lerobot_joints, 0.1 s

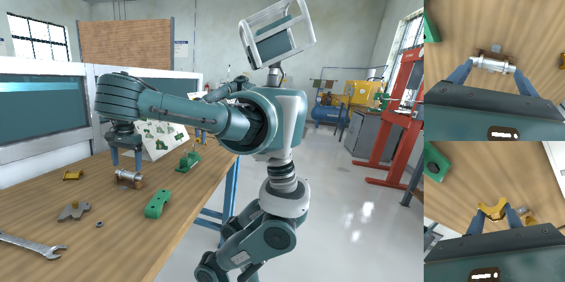R joints 113 41 -123 113 -80 74 -2, 411 -195 61, -3 -10 -99, 92 -40 1, 43. L joints 114 55 -121 105 101 -77 -39, 449 285 82, -1 1 -100, 99 11 -1, 91. Torso joints 354. Base. Camera -109 756 412, 41 -86 -31, -89 -44 6
{"right_j1.pos": 113.2, "right_j2.pos": 41.0, "right_j3.pos": -122.6, "right_j4.pos": 112.5, "right_j5.pos": -80.3, "right_j6.pos": 74.1, "right_j7.pos": -1.8, "right_grip.pos": 40, "left_j1.pos": 113.8, "left_j2.pos": 55.2, "left_j3.pos": -120.7, "left_j4.pos": 104.6, "left_j5.pos": 100.5, "left_j6.pos": -77.3, "left_j7.pos": -39.0, "left_grip.pos": 83, "t1.pos": 354.2, "forward.pos": 0.0, "left.pos": 0.0, "turn_left.pos": 0.0}

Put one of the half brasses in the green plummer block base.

{"right_j1.pos": 112.5, "right_j2.pos": 54.1, "right_j3.pos": -121.5, "right_j4.pos": 118.9, "right_j5.pos": -83.8, "right_j6.pos": 62.8, "right_j7.pos": -6.5, "right_grip.pos": 31, "left_j1.pos": 113.9, "left_j2.pos": 55.2, "left_j3.pos": -120.7, "left_j4.pos": 104.7, "left_j5.pos": 100.5, "left_j6.pos": -77.3, "left_j7.pos": -38.9, "left_grip.pos": 83, "t1.pos": 354.1, "forward.pos": 0.0, "left.pos": 0.0, "turn_left.pos": 0.0}
